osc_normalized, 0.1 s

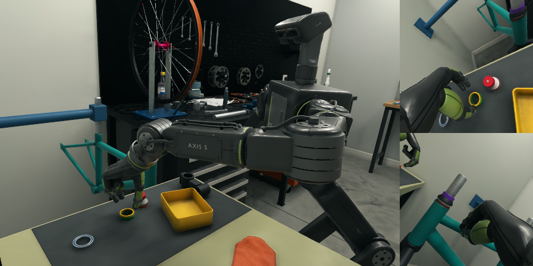R 526 -92 17, 62 36 -70, 61 33 72, 0, tips 15 41 124, 21 51 126, 4 50 125, -12 51 122, -28 53 109. L 546 285 50, 1 -1 -100, -82 57 -1, 43, tips 15 -18 125, 24 -76 126, 6 -76 126, -10 -41 65, -22 -39 58. Base. Camera 414 896 414, -6 -96 -28, -100 4 6

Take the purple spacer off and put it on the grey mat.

[0.000, 0.000, 0.000, 0.000, 0.000, 0.000, 1.00, 0.000, 0.000, 0.000, 0.000, 0.000, 0.000, 0.000, 0.000, 0.000, 0.000, 0.000, 0.000, 0.000, 0.000, 0.000, -0.005, -0.071, 0.116, 0.000, 0.000, 0.000, 0.10, 0.000, 0.000, 0.000, 0.000, 0.000, 0.000, 0.000, 0.000, 0.000, 0.000, 0.000, 0.000, 0.005, 0.000, 0.010, 0.000, 0.000, 0.000]
